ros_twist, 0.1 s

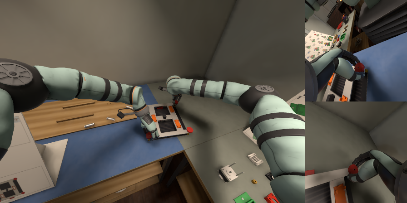R 642 -287 48, 0 0 -100, 62 -78 0, 30, tips 12 18 105, 20 60 106, 5 61 106. L 438 -73 49, 0 1 -100, 77 64 1, 29, tips 13 -19 104, 20 -61 105, 5 -60 105. Base. Head -12 30. Camera 192 -20 483, 72 -18 -66, -20 -98 4

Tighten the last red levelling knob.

right_twist: {linear: {x: -0.003, y: 0.000, z: -0.004}, angular: {x: 0.00, y: -0.03, z: 2.14}}
right_gripper: {position: 0.038}
right_thumb: {thumb_x: -0.002, thumb_y: -0.014, thumb_z: 0.000}
right_index: {index_x: 0.000, index_y: 0.018, index_z: 0.000}
right_middle: {middle_x: 0.000, middle_y: 0.000, middle_z: 0.000}
left_twist: {linear: {x: -0.003, y: 0.001, z: -0.001}, angular: {x: -0.05, y: 0.00, z: 1.83}}
left_gripper: {position: 0.038}
left_thumb: {thumb_x: 0.000, thumb_y: 0.000, thumb_z: 0.000}
left_index: {index_x: 0.000, index_y: 0.000, index_z: 0.000}
left_middle: {middle_x: 0.000, middle_y: -0.015, middle_z: -0.001}
cmd_vel: {linear: {x: 0.000, y: 0.000}, angular: {z: 0.00}}
head: {pan: 0.00, tilt: 0.00}
